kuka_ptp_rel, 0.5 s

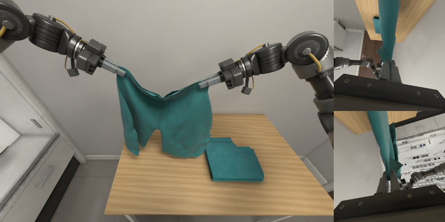R joints 78 40 -43 97 -73 24 68, 563 -131 528, 8 88 -47, -100 8 -3, 7. L joints 102 46 -72 94 -62 36 66, 564 156 575, 9 -82 -57, 99 0 16, 4. Torso joints 875. Base. Head 0 42. Camera 134 0 778, 74 0 -67, 0 -100 0

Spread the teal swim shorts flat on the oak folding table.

R: PTP_REL {A1 14.61, A2 -0.76, A3 -13.87, A4 -7.42, A5 -2.31, A6 9.28, A7 -2.58}
R: GRIP(6.1)
L: PTP_REL {A1 0.48, A2 0.39, A3 -1.74, A4 -4.34, A5 -3.92, A6 6.25, A7 0.17}
L: GRIP(5.1)
